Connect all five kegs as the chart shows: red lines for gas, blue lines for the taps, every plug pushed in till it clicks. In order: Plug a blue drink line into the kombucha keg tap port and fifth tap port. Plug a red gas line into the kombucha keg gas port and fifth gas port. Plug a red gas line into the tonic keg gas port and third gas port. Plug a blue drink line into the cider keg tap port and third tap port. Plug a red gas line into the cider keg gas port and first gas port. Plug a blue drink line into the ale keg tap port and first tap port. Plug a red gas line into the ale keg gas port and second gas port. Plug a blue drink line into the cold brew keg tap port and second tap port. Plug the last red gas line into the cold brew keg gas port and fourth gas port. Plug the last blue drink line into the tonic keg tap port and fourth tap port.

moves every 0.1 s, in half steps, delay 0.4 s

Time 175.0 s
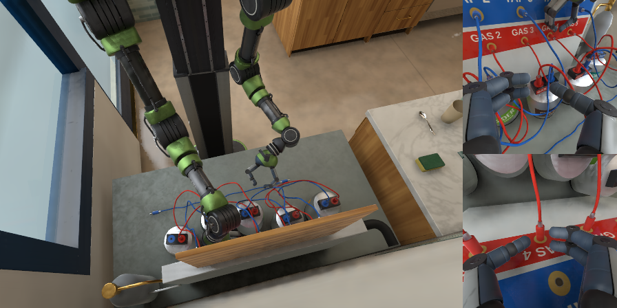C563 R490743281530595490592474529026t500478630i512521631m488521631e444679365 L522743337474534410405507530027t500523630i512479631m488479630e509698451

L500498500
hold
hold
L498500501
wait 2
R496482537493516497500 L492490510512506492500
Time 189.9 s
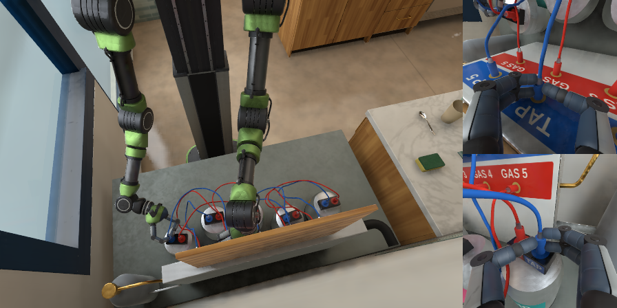C563 R434761290556517419419493442006t500488626i512511630m488513630e406697390 L492731280455585474585550515006t500511626i512489630m488486631e514683377

R501502504t500489503i500510501m500508500 L504494499t500511503i500490500m500493500
R490494521t500490503i500509501m500508501 L512474511t500510503i500491501m500493501
R476486543t500497501i500504501m500503501 L520450530500502500500t500504501m500497500
R463478560i500501500m500501500 L513438556494506499500i500499500
R458472567i500499500 L500444579491510497500i500501500
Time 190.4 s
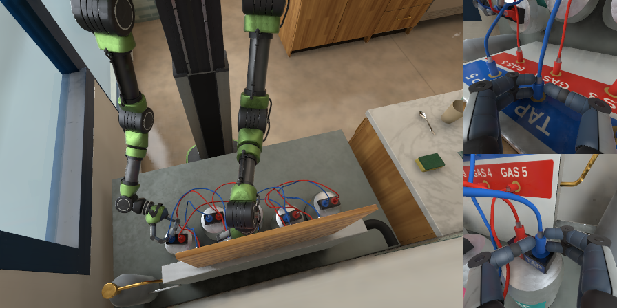C563 R434762290556518419419493442020t500481629i512518630m488518630e406697391 L493731280455585474585550515020t500519629i512482630m488482630e515684377

R457466565499502498500 L484456592488514496500t500499500
R455464559497502499500 L477468595486516497500
R448466542492508498500 L472480595487516499500
R441470523486514497500 L471488597486516500500
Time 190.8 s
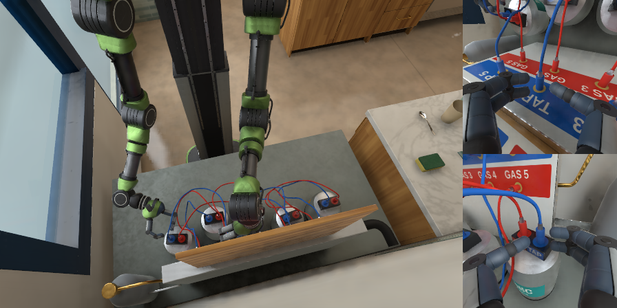C563 R428759298556518419419493442027t500477630i512522631m488521631e407700401 L495722287455585473586550511028t500523630i512478631m488479631e516688384

R435476503479520497500 L469494598486516500500
R431482486474524498500 L469496598484516501500
R433486479474526498500 L469498595484516501500
R438488479477524498500 L471500589486516500500
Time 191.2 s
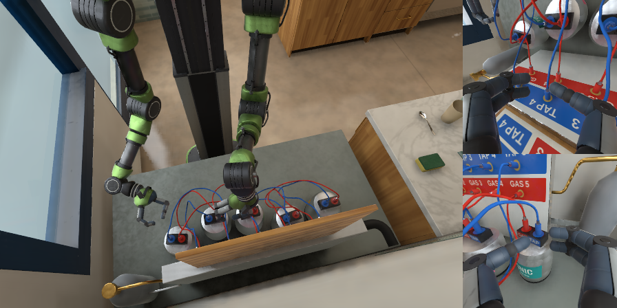C563 R419753306553514416416492446026t500478630i512521631m488521630e409701410 L490717304453583469587549499026t500522630i512479631m488479631e516695400

R447490482480522499500 L474502577488512501500
R460492486483518499500 L481504561491510501500
R476494492 L488502537494506502500
hold
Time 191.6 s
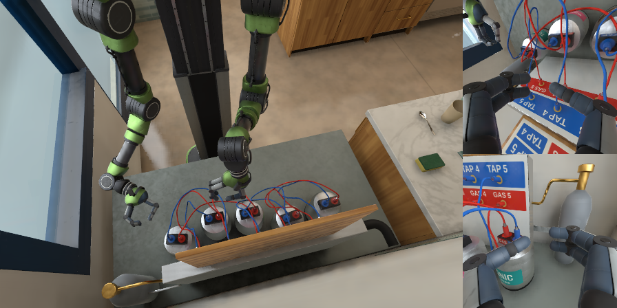C563 R406750303540500408409486460026t500478630i512521631m488521630e407701408 L484716321451580466587548486026t500522630i512479631m488479631e518700417

R498498501
hold
L502500503
hold
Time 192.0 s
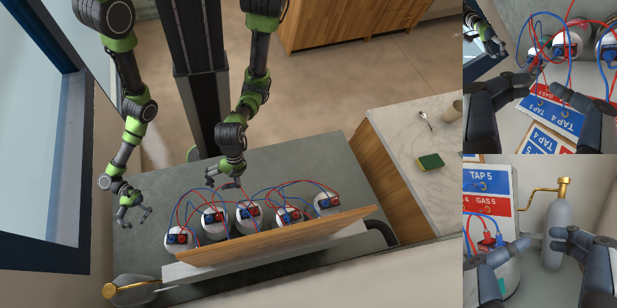C563 R400748301533493406407484468026t500478630i512521631m488521630e406700406 L481717328449578465586547480026t500522630i512479631m488479631e520701426

hold
hold
hold
hold
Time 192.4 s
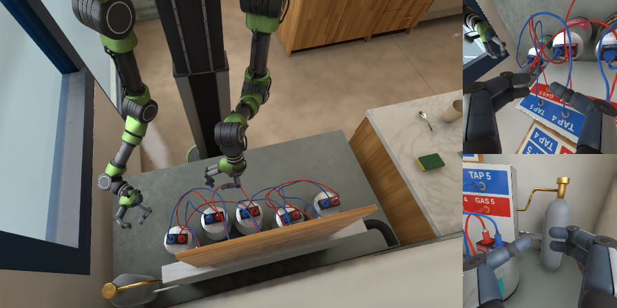C563 R400748301533493406407484468026t500478630i512521631m488521630e406700406 L481717328449578465586547480026t500522630i512479631m488479631e520701426

L500500500
hold
hold
hold
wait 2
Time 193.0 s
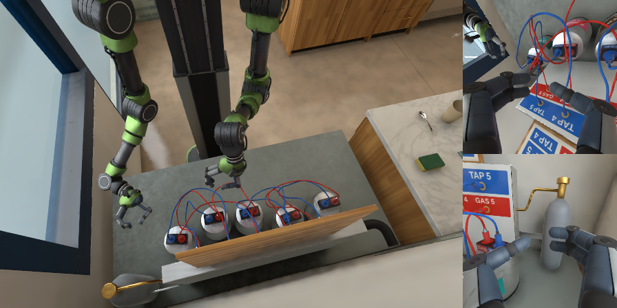C563 R401748301533493406407484468026t500478630i512521631m488521630e406700407 L481717328449578465586547480026t500522630i512479631m488479631e520701426

hold
hold
hold
hold
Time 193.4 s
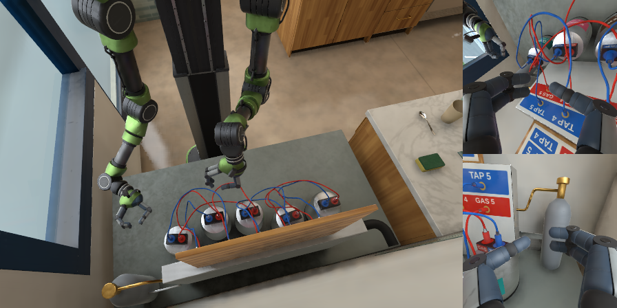C563 R401748301533493406407484468026t500478630i512521631m488521630e406700406 L481717328449578465586547480026t500522630i512479631m488479631e520701426

hold
hold
hold
hold
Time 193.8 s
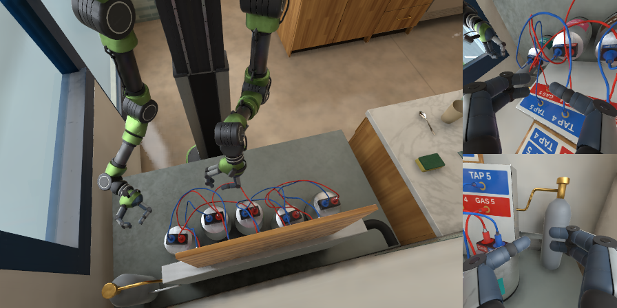C563 R401748301533493406407484468026t500478630i512521631m488521630e406700406 L481717328449578465586547480026t500522630i512479631m488479631e520701426

done
